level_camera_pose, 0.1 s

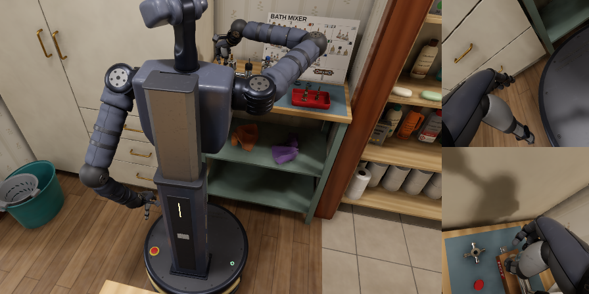R 14 687 1309, 0 100 -1, -53 1 85, 16, tips 15 23 124, 16 66 124, 6 43 73, -10 40 65, -21 39 59. L -334 1264 901, 0 100 0, -16 0 -99, 96, tips 15 12 123, 21 -106 124, 4 -106 125, -13 -107 122, -28 -104 102. Base. Camera 1673, 1 68 73, 100 -1 0
R503672577500600499447501585016t500500500i500500500m500500500r500500500l500500500 L416816475500600500484500401096t500500500i500500500m500500500r500500500l500500500 B500500500

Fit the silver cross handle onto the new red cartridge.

R497682572500600500447500585016t500498501i499506502m500500501r500500501l500500501
